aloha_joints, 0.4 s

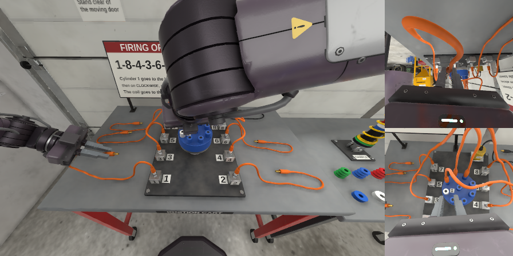R joints 148 16 -103 119 -68 17 7, 427 21 182, 55 9 -83, 16 -99 0, 24. L joints 117 97 -106 112 -72 51 28, 391 290 88, 9 -82 -56, 99 2 13, 13. Torso joints 556. Base. Head 0 43. Camera 136 3 442, 73 0 -68, 0 -100 0
[2.038, 1.686, -1.842, 1.954, -1.248, 0.897, 0.483, 0.12, 2.587, 0.277, -1.793, 2.074, -1.189, 0.292, 0.117, 0.22, 0.556, 0.000, 0.000, 0.000, 0.000, 0.752]

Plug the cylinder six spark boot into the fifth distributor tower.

[2.143, 1.643, -1.712, 2.040, -1.278, 0.919, 0.133, 0.00, 2.736, 0.548, -1.714, 2.206, -1.284, 0.488, 0.061, 0.22, 0.555, 0.000, 0.000, 0.000, -0.001, 0.752]
